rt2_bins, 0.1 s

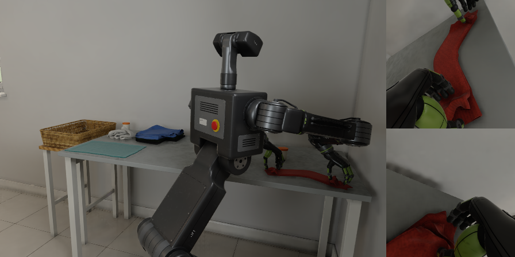R 533 -201 834, 5 1 -100, 38 -93 1, 47, tips 15 16 124, 21 78 126, 4 78 125, -12 78 122, -27 80 109. L 387 58 835, 0 1 -100, -88 48 0, 47, tips 15 -16 124, 21 -78 126, 4 -78 125, -12 -78 121, -27 -80 109. Base. Camera -682 -867 1314, 52 83 -21, 85 -53 2

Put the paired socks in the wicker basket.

0 128 128 128 128 128 128 128 128 128 128 128 128 128 128 128 128 128 128 128 128 128 128 128 128 128 128 128 128 131 128 128 128 128 128 128 128 128 128 128 128 128 128 128 128 128 128 128
